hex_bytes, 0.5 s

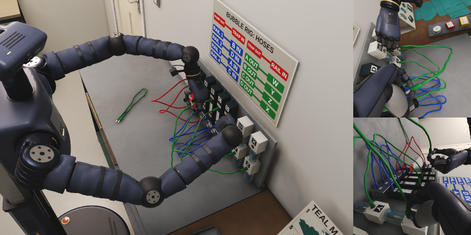R 219 905 817, 56 73 39, -58 0 82, 0, tips 16 37 123, 16 57 125, 7 45 62, -10 43 56, -22 41 51. L 57 885 939, -29 96 7, -68 -26 68, 0, tips 17 -36 106, 19 -56 108, 7 -45 63, -10 -43 56, -22 -42 51. Base. Camera 1157, 0 71 71, 100 0 0

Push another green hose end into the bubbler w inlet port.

84F8097B8800800800FFF800800800800800800800800800800800800800800800800800800800800800FEA800800800800800800800800800800800800800800800800800800
